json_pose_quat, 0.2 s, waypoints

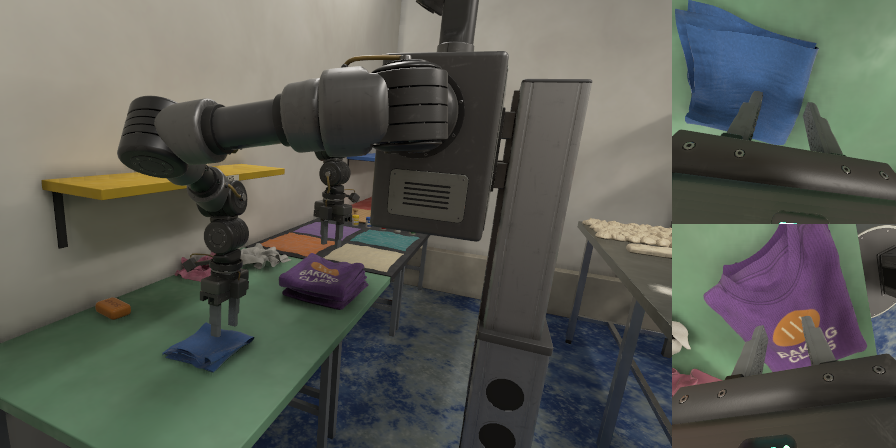R 383 -274 142, 0 0 -100, -97 25 0, 42. L 463 128 32, 0 5 -100, 0 -100 -5, 50. Base. Camera -48 778 467, 36 -90 -23, -92 -38 6
{"right": {"position": [0.383, -0.274, 0.142], "rotation": [0.001, -0.611, 0.791, 0.001], "gripper": 0.042}, "left": {"position": [0.463, 0.128, 0.032], "rotation": [0.024, -1.000, -0.002, 0.000], "gripper": 0.050}, "base": [0.000, 0.000, 0.000]}

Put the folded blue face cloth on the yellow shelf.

{"right": {"position": [0.383, -0.273, 0.142]}, "left": {"position": [0.464, 0.124, 0.017]}}
